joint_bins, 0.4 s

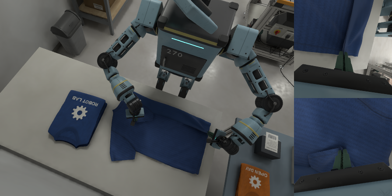R joints 65 33 -82 93 -121 77 32, 447 -154 32, 8 4 -100, 47 -88 1, 3. L joints 64 55 -84 79 -75 83 -67, 352 341 29, -44 -35 -83, -88 -1 48, 2. Torso joints 514. Base. Camera 774 13 1159, -41 -12 -91, -37 93 4

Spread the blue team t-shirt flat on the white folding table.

125 126 127 123 125 124 126 31 127 122 127 117 130 132 123 29 128 128 128 128
